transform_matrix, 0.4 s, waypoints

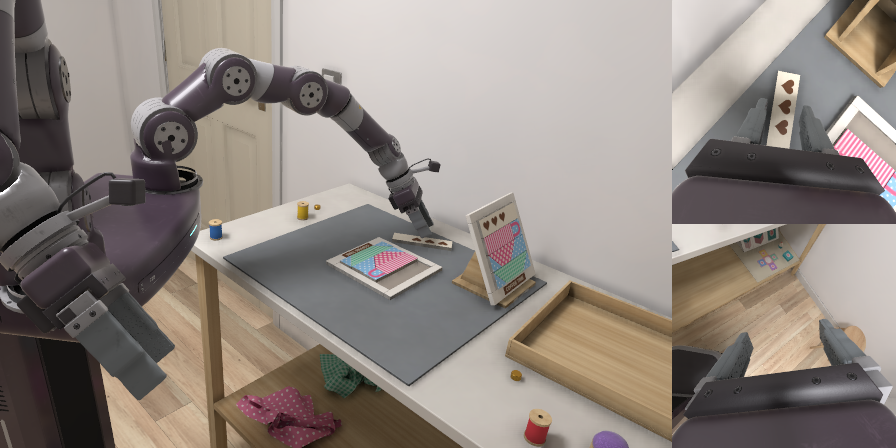R 286 -382 1096, 67 -12 -73, 31 -85 42, 94. L 595 473 851, 54 -7 -84, -12 -99 0, 47. Base. Camera 486 -745 1432, -9 90 -44, 99 12 5
right matrix: 0.674 0.312 0.670 0.286 0.513 -0.850 -0.120 -0.382 0.532 0.425 -0.733 1.096; gripper: 0.094
left matrix: 0.832 -0.124 0.541 0.595 -0.102 -0.992 -0.070 0.473 0.546 0.003 -0.838 0.851; gripper: 0.047
base: 0.000 0.000 0.000

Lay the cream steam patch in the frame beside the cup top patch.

right matrix: 0.673 0.311 0.671 0.286 0.513 -0.850 -0.120 -0.382 0.533 0.425 -0.732 1.096
left matrix: 0.831 -0.123 0.543 0.596 -0.103 -0.992 -0.068 0.471 0.547 0.001 -0.837 0.830
